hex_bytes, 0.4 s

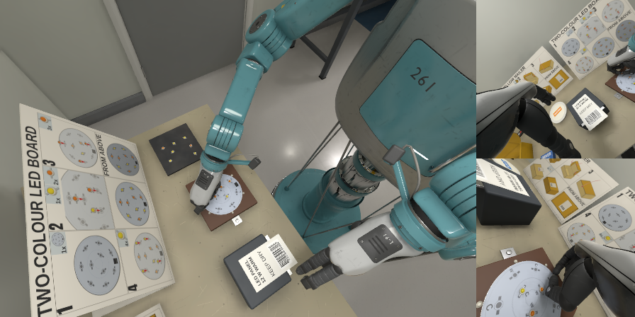R -54 658 198, 0 100 0, -56 0 -83, 0, tips 18 36 106, 19 54 108, 6 45 64. L 176 438 44, 0 100 0, 85 0 53, 96, tips 15 12 123, 21 -106 124, 4 -106 125. Base. Camera 1484, 4 89 45, 100 -4 0

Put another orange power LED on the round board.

7D180186A8007FC704FFF800800800800800800800800800800800800800800800000800800800800800800800800800800800800
